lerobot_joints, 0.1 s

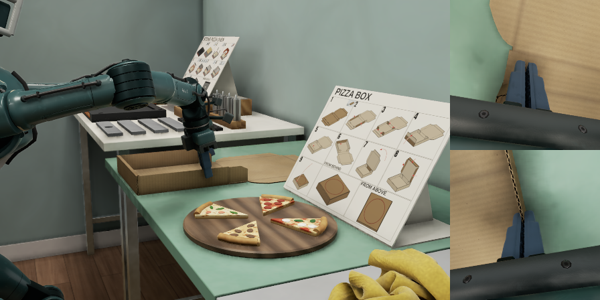R joints 105 22 -111 78 97 -71 54, 578 -107 841, 21 1 -98, 1 -100 0, 2. L joints 88 14 -85 55 72 -78 42, 669 112 842, 35 1 -94, 1 -100 -1, 3. Torso joints 257. Base. Camera 117 -1331 1198, 38 90 -22, 92 -39 0
{"right_j1.pos": 104.6, "right_j2.pos": 22.1, "right_j3.pos": -110.9, "right_j4.pos": 78.1, "right_j5.pos": 96.9, "right_j6.pos": -70.8, "right_j7.pos": 54.1, "right_grip.pos": 2, "left_j1.pos": 88.4, "left_j2.pos": 14.4, "left_j3.pos": -85.2, "left_j4.pos": 54.7, "left_j5.pos": 72.2, "left_j6.pos": -77.7, "left_j7.pos": 41.7, "left_grip.pos": 3, "t1.pos": 256.5, "forward.pos": 0.0, "left.pos": 0.0, "turn_left.pos": 0.0}

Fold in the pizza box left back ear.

{"right_j1.pos": 104.4, "right_j2.pos": 21.9, "right_j3.pos": -111.2, "right_j4.pos": 78.0, "right_j5.pos": 96.6, "right_j6.pos": -70.7, "right_j7.pos": 54.1, "right_grip.pos": 0, "left_j1.pos": 87.8, "left_j2.pos": 17.3, "left_j3.pos": -85.3, "left_j4.pos": 64.2, "left_j5.pos": 70.9, "left_j6.pos": -79.6, "left_j7.pos": 48.2, "left_grip.pos": 6, "t1.pos": 256.4, "forward.pos": 0.1, "left.pos": 0.0, "turn_left.pos": 0.0}
